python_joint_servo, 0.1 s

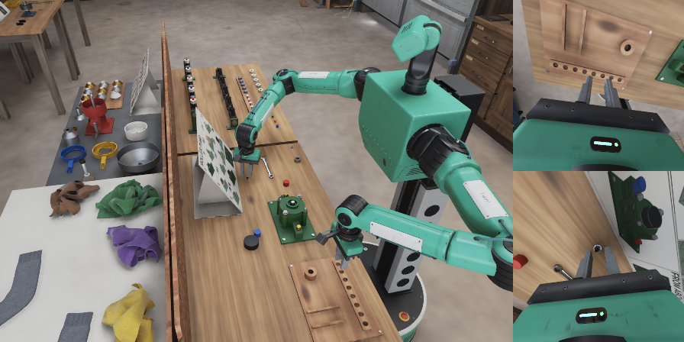R joints 69 50 -88 101 74 -79 -14, 570 -269 33, 1 0 -100, 91 -41 1, 24. L joints 112 78 -122 132 -94 79 -123, 403 357 157, -1 0 -100, 5 -100 0, 24. Torso joints 692. Base. Camera 818 1016 1083, -17 -76 -62, -98 22 1
right.servo_j([1.211, 0.869, -1.529, 1.756, 1.288, -1.382, -0.242])
right.gripper.move(0.024)
left.servo_j([1.947, 1.356, -2.130, 2.307, -1.637, 1.377, -2.154])
left.gripper.move(0.024)
torso.move(0.692)
base.move(0.000, 0.000, 0.000)

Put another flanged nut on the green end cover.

right.servo_j([1.203, 0.867, -1.531, 1.751, 1.282, -1.375, -0.242])
